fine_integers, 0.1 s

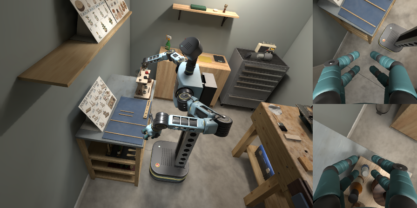R 456 -630 81, 17 -30 -94, -88 -47 0, 27, tips 18 -22 131, 19 22 131, -19 21 131, -19 -21 131. L 264 419 340, 24 -26 -93, -87 -48 -9, 21, tips 19 18 131, 19 -19 131, -19 -19 131, -19 18 131. Base. Camera 249 1031 1155, 0 -74 -67, -99 -9 11
45613,-62954,8097,25147,-15069,4492,2715,1834,-2181,13104,1857,2154,13111,-1857,2125,13091,-1857,-2133,13077,26374,41869,34046,25667,-15475,5298,2094,1856,1841,13130,1857,-1873,13123,-1857,-1895,13137,-1857,1840,13116,0,0,0

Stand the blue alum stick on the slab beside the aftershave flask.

45280,-62976,11698,25161,-15063,4487,3011,1833,-2485,13103,1857,2459,13108,-1857,2470,13094,-1857,-2441,13075,26360,41869,34049,25662,-15468,5292,2118,1856,1883,13158,1857,-1866,13148,-1857,-1901,13132,-1857,1823,13113,1,-26,0
